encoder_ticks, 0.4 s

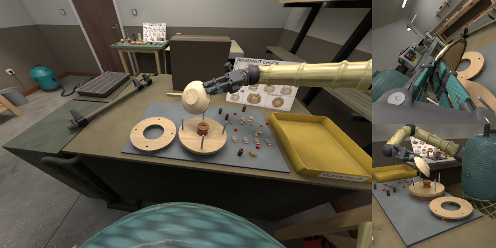R joints 123 43 54 105 21 -67 135, 621 -16 264, -49 87 -10, 48 17 -86, 12. Torso joints 464. Camera 132 11 517, 72 10 -69, 13 -99 0
3447,2540,2668,3242,2284,1282,3585,12,464

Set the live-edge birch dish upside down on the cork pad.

3437,2500,2602,3205,2322,1073,3795,0,464
